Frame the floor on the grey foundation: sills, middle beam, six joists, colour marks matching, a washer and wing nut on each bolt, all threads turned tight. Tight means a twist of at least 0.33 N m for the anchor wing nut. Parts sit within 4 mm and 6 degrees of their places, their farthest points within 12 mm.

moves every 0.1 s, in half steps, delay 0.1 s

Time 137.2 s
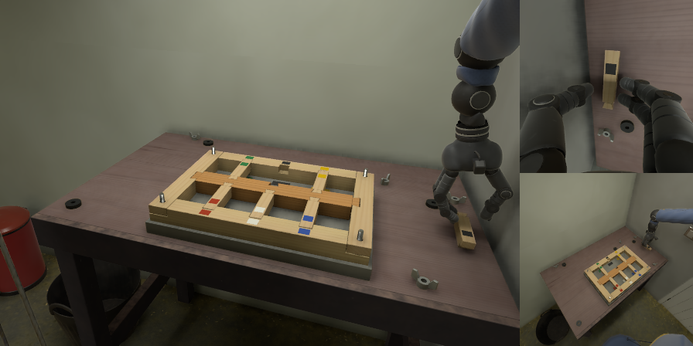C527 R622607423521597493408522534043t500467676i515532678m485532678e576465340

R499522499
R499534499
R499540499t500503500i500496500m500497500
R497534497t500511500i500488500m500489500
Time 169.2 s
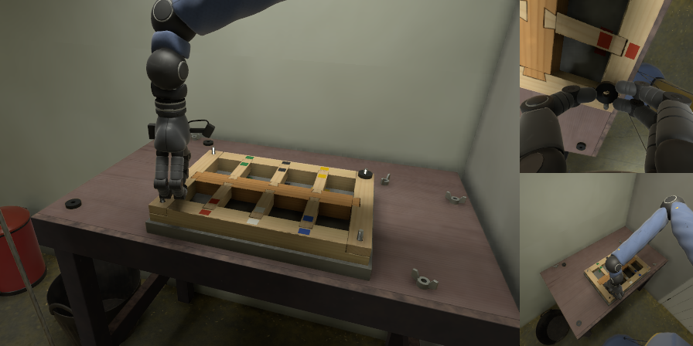C527 R457599425500600500498500400026t500474659i515523660m485522660e553469406

R451498496
R459500497
R473502499
R487504497
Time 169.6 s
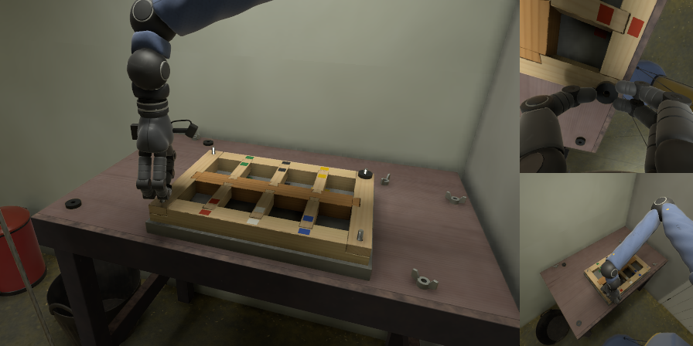C527 R449599424501600501498501400026t500474659i515523660m485522660e547471416

R495508497
R497516497
R496522498
R496520498
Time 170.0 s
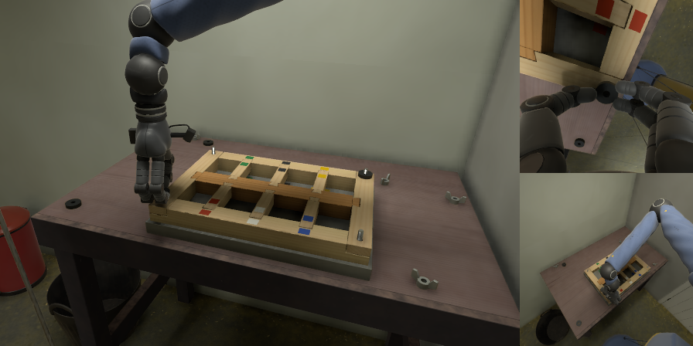C527 R448602424500600501498501400026t500474659i515523660m485522660e545473417

R497516500e496506498
R499510498502500499500e500502497
hold
hold
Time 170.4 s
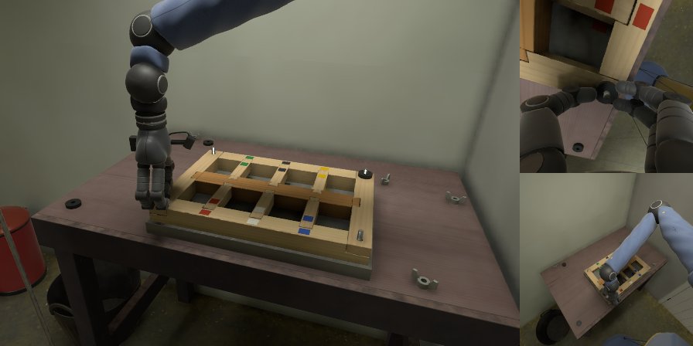C527 R448605424501600501498501400026t500474659i515523660m485522660e544475418

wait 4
R497498497
hold
hold
hold
Rt500503499i500497499m500498499
R499494498t500500501i500499500m500499500
Rt500498500i500502500m500502500
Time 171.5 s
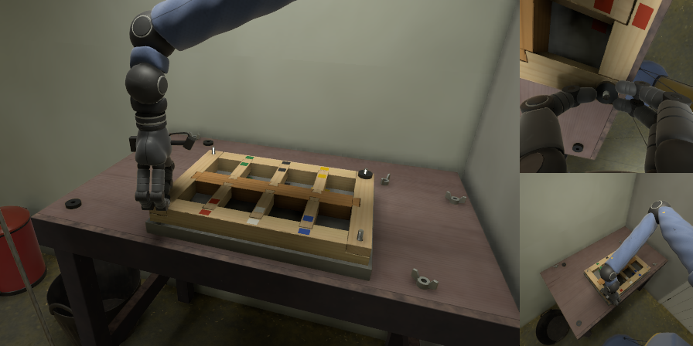C527 R448605424501600501498501400026t500474659i515523660m485522660e544475417

R496494498t500497500i500503500m500503500
R496486498t500496500i500504500m500504500
R494474499t500493500i500508500m500509500
R479464506500508500500t500493500i500509500m500510500
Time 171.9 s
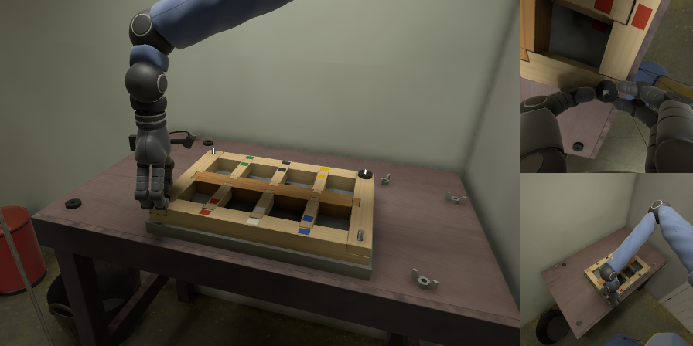C527 R448604424501600501498501400032t500471659i515525660m485524660e545474418

R457460514500516500500
R425470525499524498500t500498500
R400482533499532498500e414500591
R390492536500536500500e403506590
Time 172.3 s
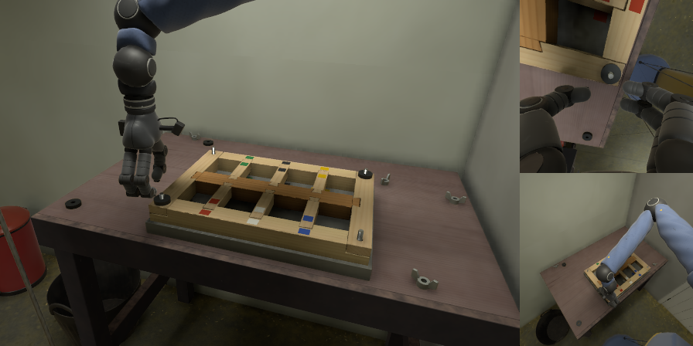C527 R440597427501600501488501401047t500464659i515534661m485534660e538472426

R390494536501538502500e403512577
R394496535500538500500e408518568
R396498534500538500500e405510565
R397504532501536502500e397482566
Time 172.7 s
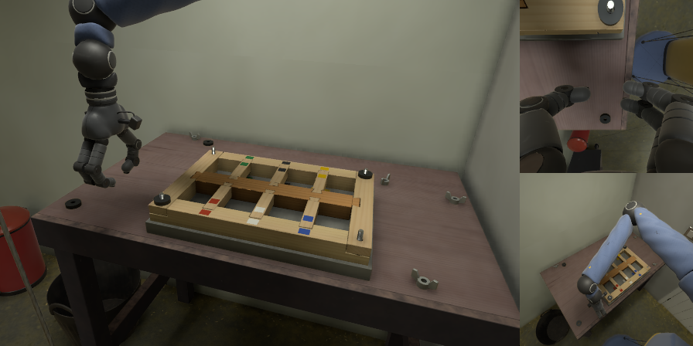C527 R417597435501600500462501408048t500464659i515534661m485534660e516474444

R402512531501534502500e400482558
R407520532501530502500
R416530527501528502500
R430542521501524502500
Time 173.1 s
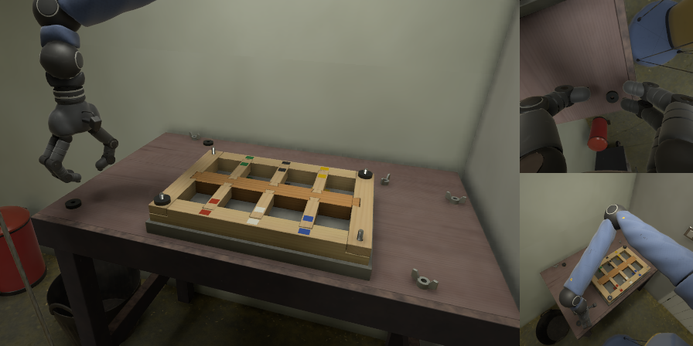C527 R397599442501600500440501420048t500464659i515534661m485534660e494472457

R444548517501520502500
R462552510501514502500
R477550506501508502500e480538498
R488540502
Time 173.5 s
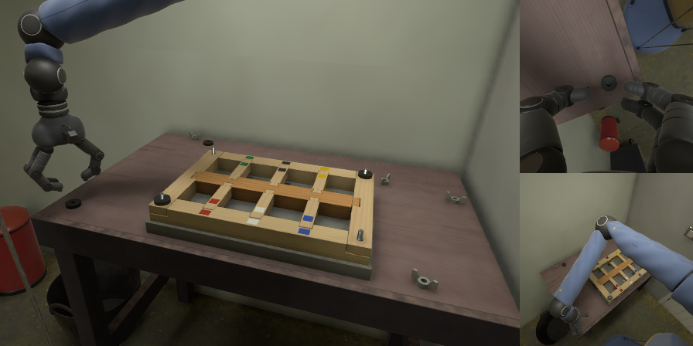C527 R385609446500600500429500430048t500464659i515534661m485534660e483482460

R494524499
R499510498
hold
hold
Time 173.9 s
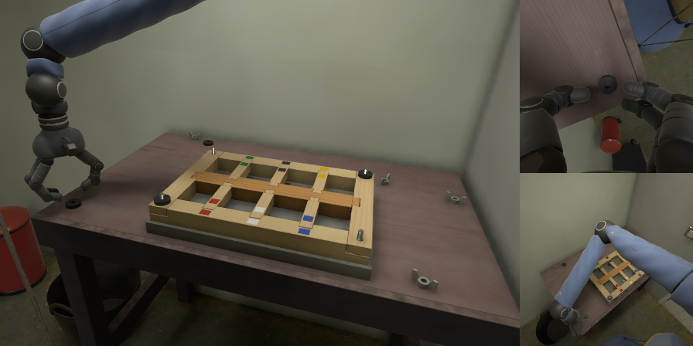C527 R384615447500600500428500431048t500464659i515534661m485534660e481486460

R497498497
R497500497
R497508497
R499518498
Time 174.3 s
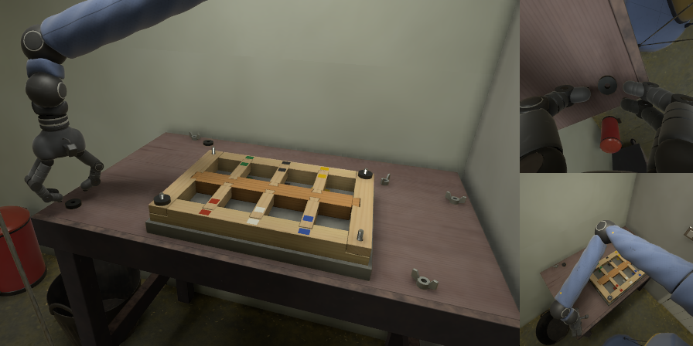C527 R384616447500600501428500431048t500464659i515534661m485534660e481486459

R499528498
R499532498t500504500i500496500m500496500
R497528497
R496518498m500495500
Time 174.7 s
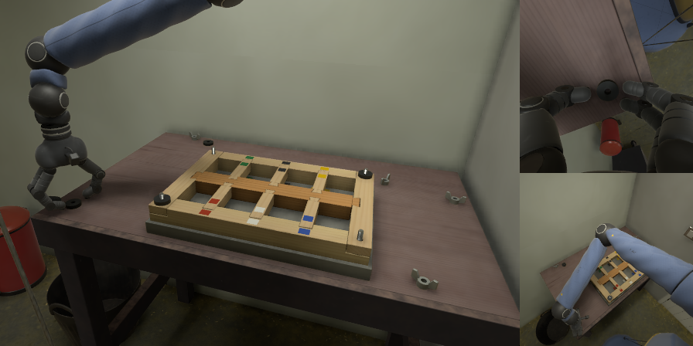C527 R384622447500600500428500431044t500466659i515533661m485533660e481490459

R496508498t500506500i500494500m500495500
Rm500495500
Rt500505499i500495500m500495500
Ri500495500m500495500
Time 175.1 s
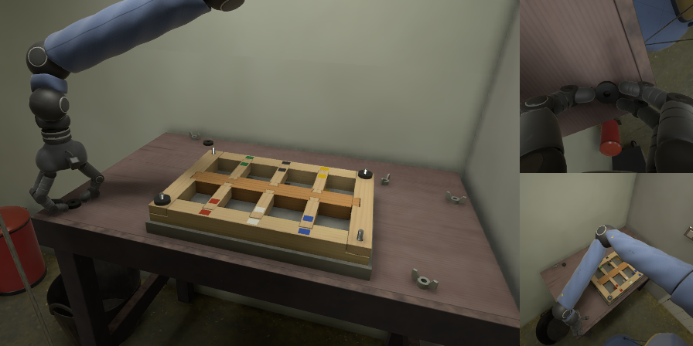C527 R384624447500600500428500431033t500472659i515527660m485527660e480492458

Rt500502500i500495500m500495500
Rt500497500i500499500m500495500
Rt500497500i500501500m500495500
Rm500495500
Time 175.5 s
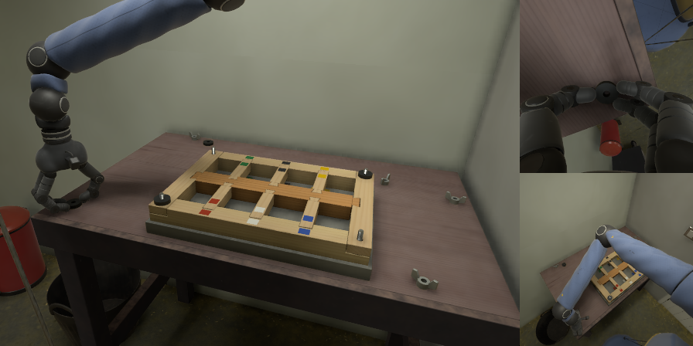C527 R384624447500600500428500431029t500472659i515524660m485521660e480492458

R499500498t500503500i500499500m500500499
Rt500506498i500497499m500500499
Rt500508497i500495498m500498498
R499500498i500495498m500496498
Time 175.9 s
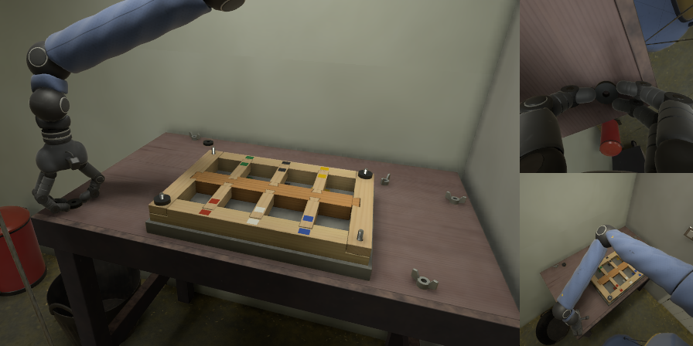C527 R384624447500600501428500431027t500473658i515524660m485521660e481492458

R499498498t500506498m500495498
R499488498i500495499
R499472498
R503446500e509458508
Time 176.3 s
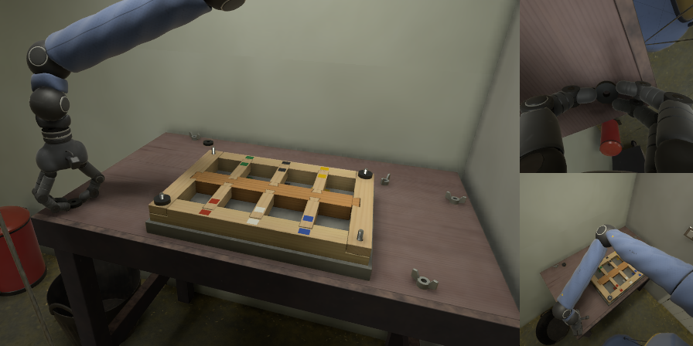C527 R384623447500600500428500431026t500474658i515524660m485521660e481492458

R509424505
R527408517
R544406526
R566418539
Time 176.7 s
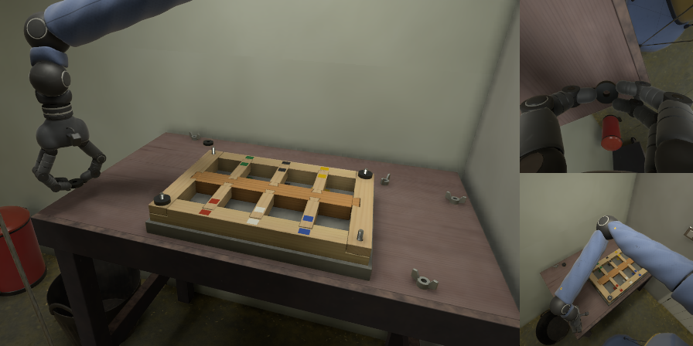C527 R388607449500600501428500431026t500474658i515524660m485521660e485482459

R582438547
R590460553e590452462
R594474558e585460459
R595488556e580474455
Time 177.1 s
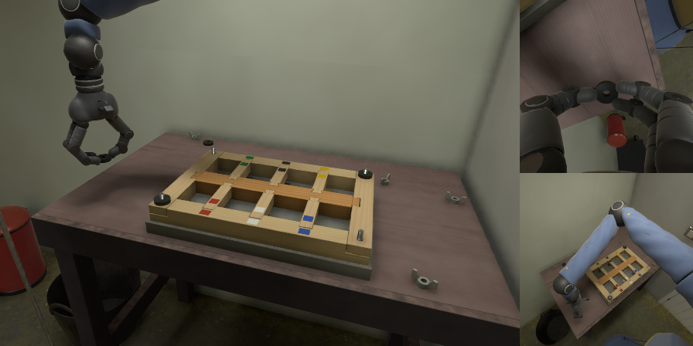C527 R405596459499600501428500431026t500474658i515524660m485521660e502469454

R598492557e576478454
R597496555
R597498555
R595498556
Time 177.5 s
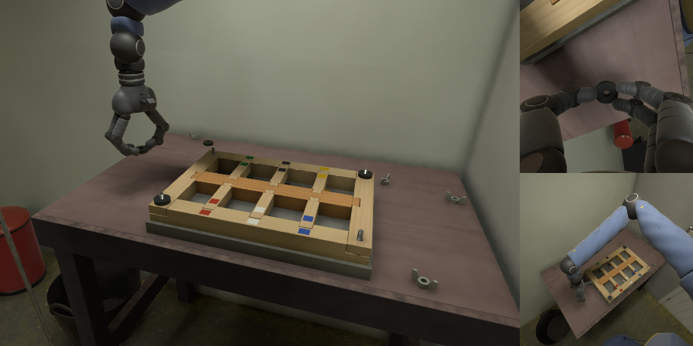C527 R426595472499600500428500430026t500474658i515524660m485521660e518464444

R593498553e551484461
R586498548
R579500546
R572500544
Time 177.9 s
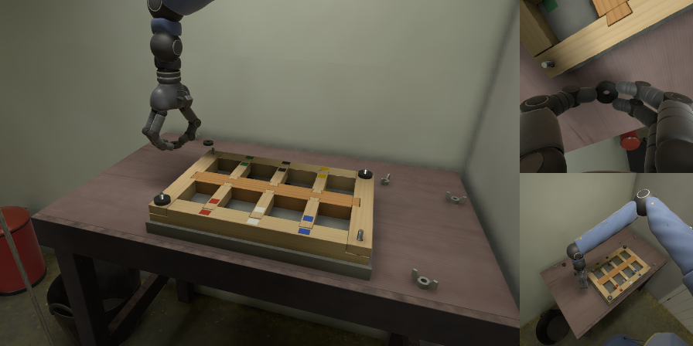C527 R445595483499600500428500430026t500474658i515524660m485521660e528461436

R567504538
R557504531
R548506528
R531508519e503502495
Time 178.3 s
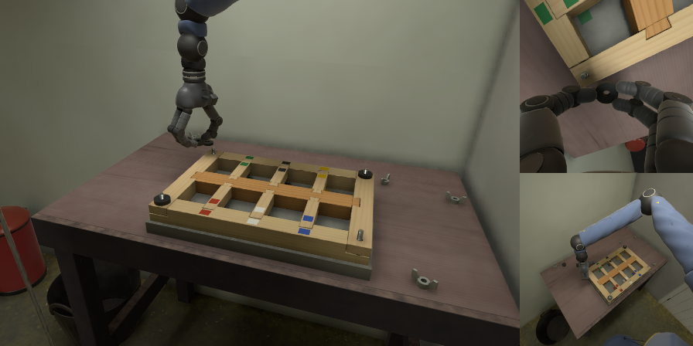C527 R459596491500600500428500430026t500474658i515523660m485521660e534461431

R515508509
R504504505
hold
hold
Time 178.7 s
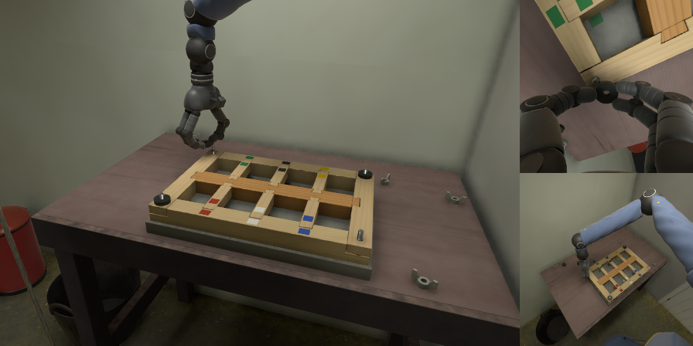C527 R463599493500600500428500430026t500474658i515523660m485521660e534461430

hold
R506496498
R514498501498500501500
R524498504i500494497
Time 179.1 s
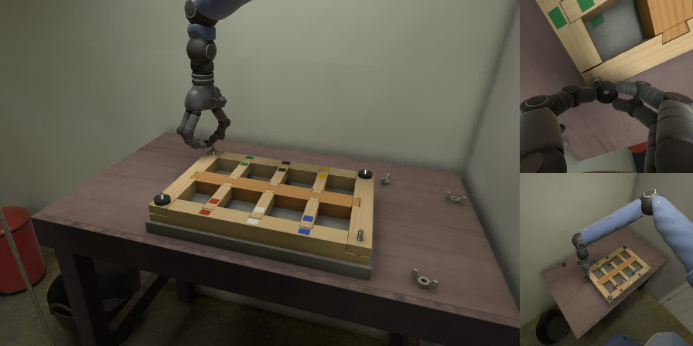C527 R464598493500600501428500430026t500474658i515524660m485521660e535461430

R525500505498500501500
R517502502
R506504498
R499506498
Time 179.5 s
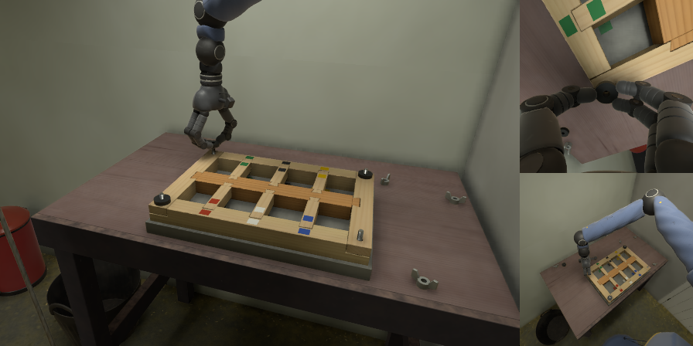C527 R468599494499600499428499430026t500474658i515523660m485520660e537461428

R497508500
R497516500
R499520498
R497518497
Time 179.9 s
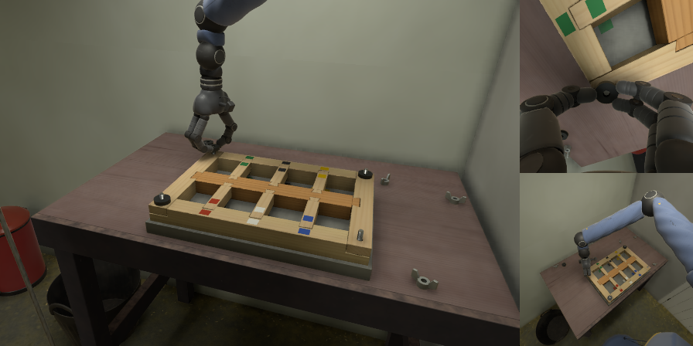C527 R468603494499600499428499430026t500474658i515523660m485520660e536463429

R497512497
R497506497
hold
hold
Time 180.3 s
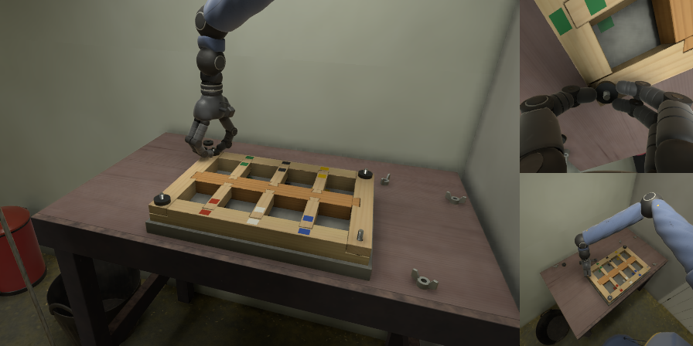C527 R468605494499600500428499430026t500474658i515523660m485520660e536465429

Rt500504499i500496498m500496499
R499494498t500501500i500498500m500499500
Rt500499500i500501500m500501500
R497494497t500498500i500502500m500502500
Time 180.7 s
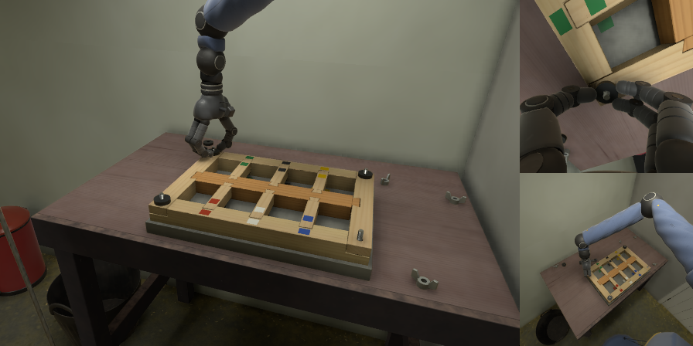C527 R468605494499600500428499430026t500473659i515524660m485521660e536465429

R497486497t500497500i500504500m500504500
R496474501t500496500i500504500m500505500
R493464516500504500500t500492500i500508500m500511500e495480507
R489460537500510500500t500494500i500507500m500510500
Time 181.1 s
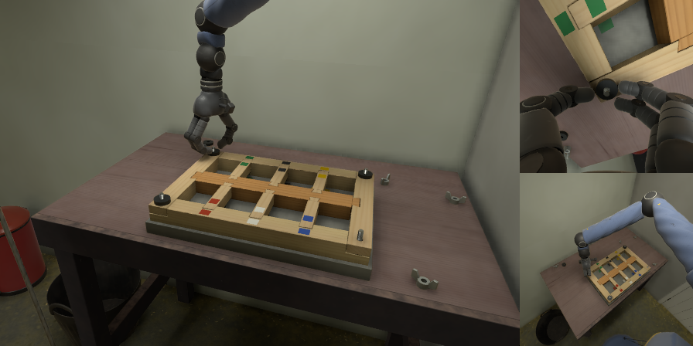C527 R468602495499600500428499431034t500469659i515528660m485525660e536464428

R483466568503516500500
R479480592503522500500
R477492604503526500500
R477494607504526499500e435514553
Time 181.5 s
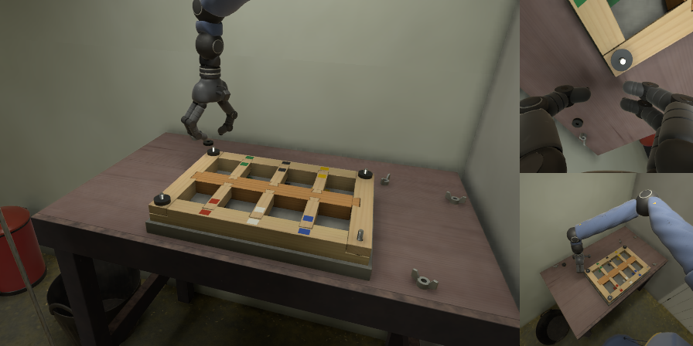C527 R465597510498600501420499440047t500464659i515534660m485534660e530462434

R475496606506526501500e432512553
R476496603506526501500
R477502599507526499500
R478508593507524499500
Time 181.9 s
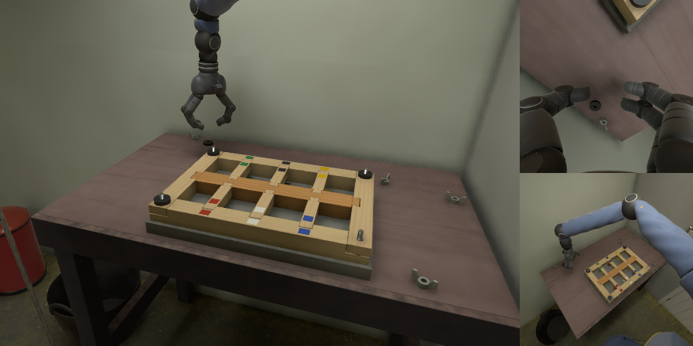C527 R461597532498600503410499457047t500464659i515534660m485534660e517464445

R480520586506522501500
R482528582506520501500
R485540567506516501500
R486548553504512499500
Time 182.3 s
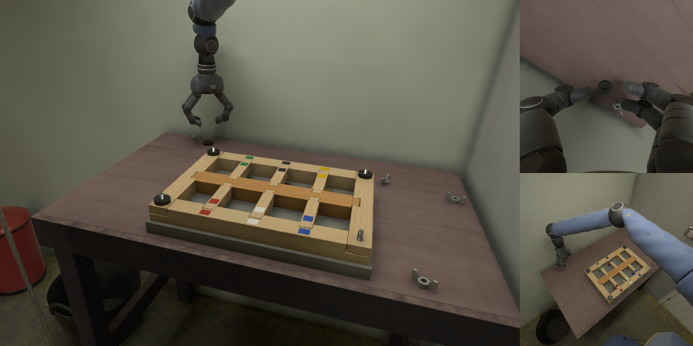C527 R457602551498600506404499471047t500464659i515534660m485534660e502471453

R491552533504508499500
R494548518504506499500
R499536506
R500522500
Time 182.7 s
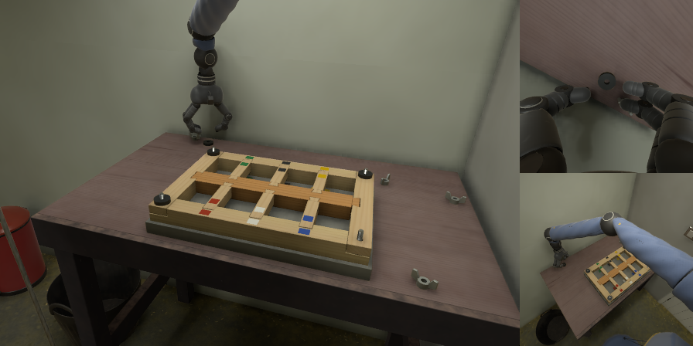C527 R456613557498600507403500477047t500464659i515534660m485534660e491479457

hold
hold
hold
hold
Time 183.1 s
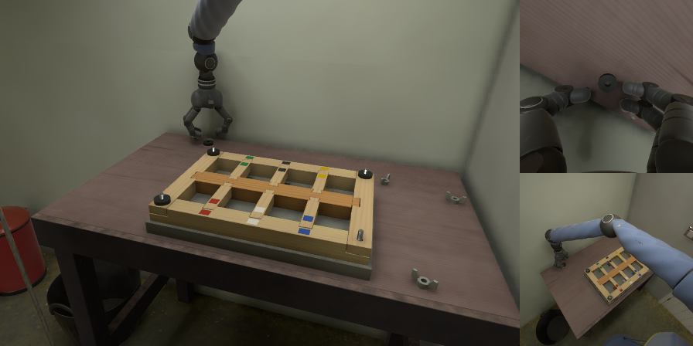C527 R456615558498600508403500477047t500464659i515534660m485534660e490481457

R497508497
R499518496e478516508
R498530494
R499530496t500504500i500496500m500496500
R499528496i500495500m500495500
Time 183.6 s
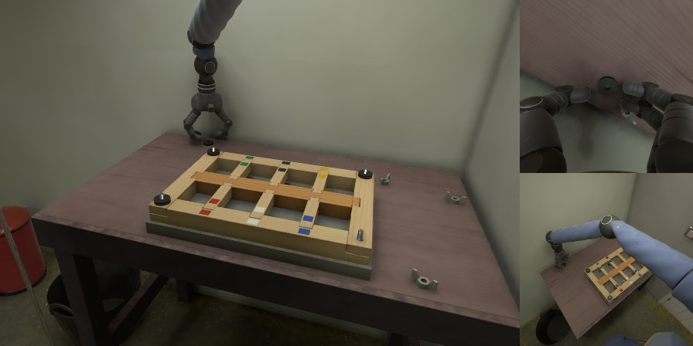C527 R456619557498600508403500477047t500464659i515534660m485534660e488483457

R499516498i500495500m500495500
R497506497t500506500i500495500m500495500
Ri500495500m500495500
R500500497i500495500m500495500
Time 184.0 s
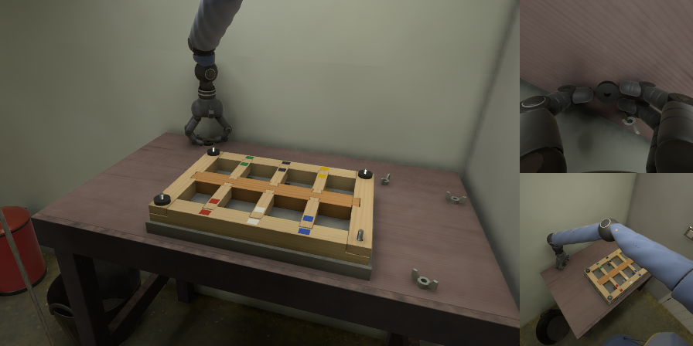C527 R456623557498600508403500477037t500469659i515529660m485529660e486486457

Rt500503500i500495500m500495500
Ri500496501m500495500
R497500497t500498500i500496501m500501500
Rt500500499i500500501m500499499
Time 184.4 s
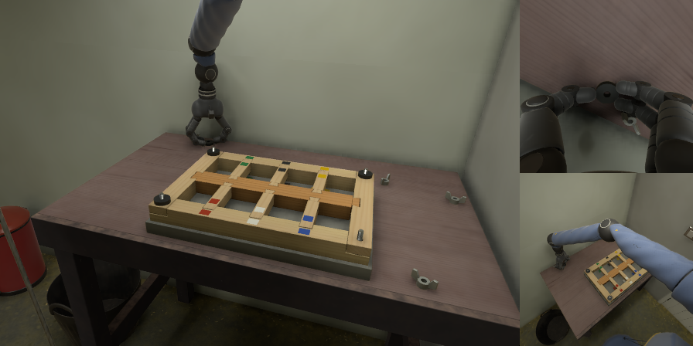C527 R456623557498600508403500477028t500473659i515523659m485524660e486486457

Rt500503498i500499499m500498498
Rt500506498i500498499m500495498
Rt500506498i500497499
Rt500506498i500496499m500495499
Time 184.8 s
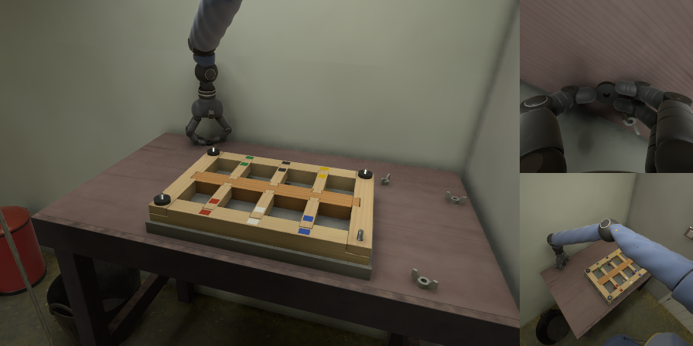C527 R456623557498600508403500477027t500473658i515523659m485523659e486486457

Ri500495499m500495499
R497496497
R497488497m500494498
R499474496
R502446493
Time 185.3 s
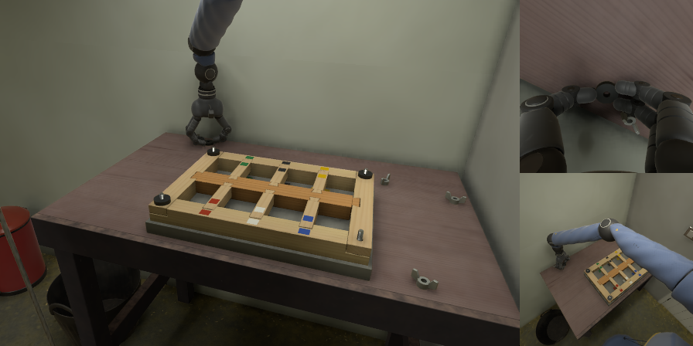C527 R456622557498600508403500477026t500474658i515522660m485523660e487486457

R505424488
R516406472
R525408451e571442476
R538418433e586446463
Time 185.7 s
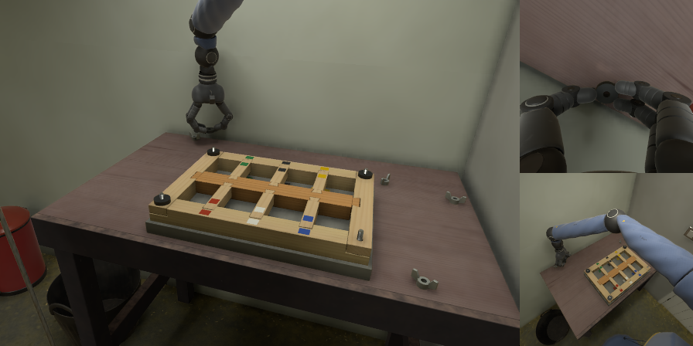C527 R459607553499600509403501477026t500474658i515522660m485523660e496477455

R547436418e590458455
R553458407e592472445
R555472406
R555486400
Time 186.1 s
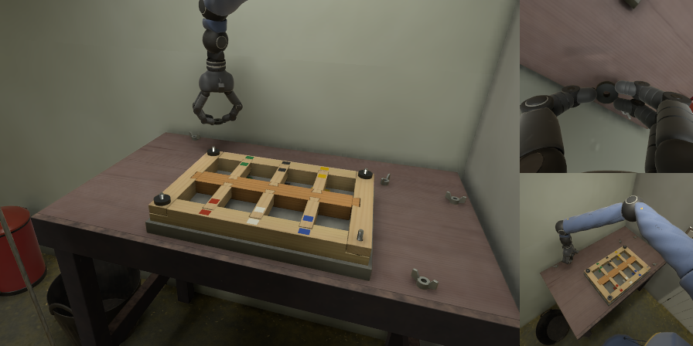C527 R468596536499600509403501477026t500474658i515522660m485523660e517467444

R555492400
R557496399
R557498399e573492428
R557496402
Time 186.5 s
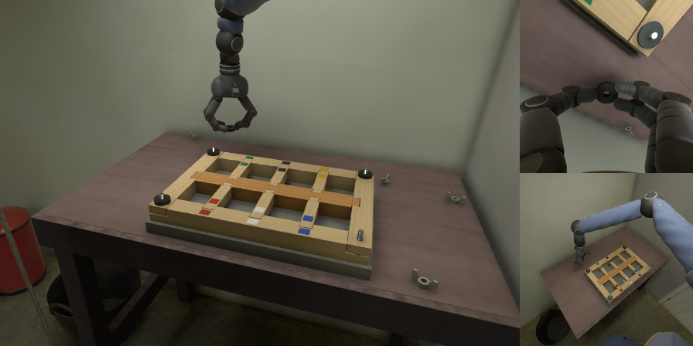C527 R481595516498600509403501477026t500474658i515522660m485523660e536465429

R557496402
R557498399
R557498399
R557498399
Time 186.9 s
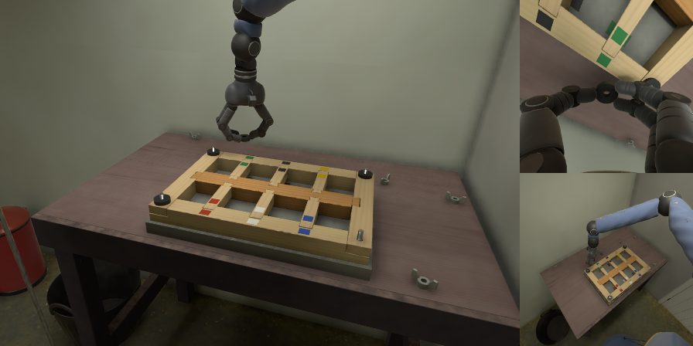C527 R493595496498600509403500477026t500474658i515522660m485523660e550463412

R555498400e551492414
R554496402
R555496403
R557496402
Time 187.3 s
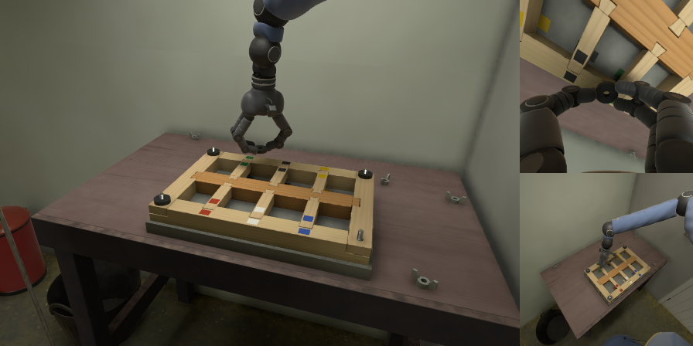C527 R505595475498600509403500477026t500474658i515522660m485522660e562461392

R557496402
R557496402e534492397
R555498400
R554498402
